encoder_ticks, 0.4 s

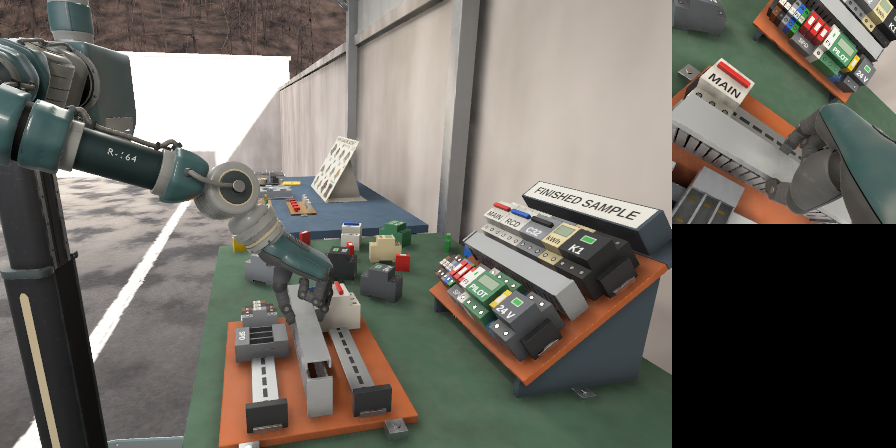R joints 66 80 -90 104 61 -34 30, 509 -363 93, 0 -1 -100, 99 14 0, 16, tips 15 25 124, 15 68 125, 6 45 62, -10 43 56, -22 42 51. Torso joints 803. Base. Camera 516 -928 390, 7 96 -27, 100 -7 0
2804,2961,1020,3228,2741,1659,2386,16,15,25,124,15,68,125,6,45,62,-10,43,56,-22,42,51,803,0,0,2048

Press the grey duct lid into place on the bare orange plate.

2804,2960,1021,3231,2736,1657,2390,1,16,42,120,17,51,120,6,45,62,-10,43,56,-22,42,51,803,0,0,2048
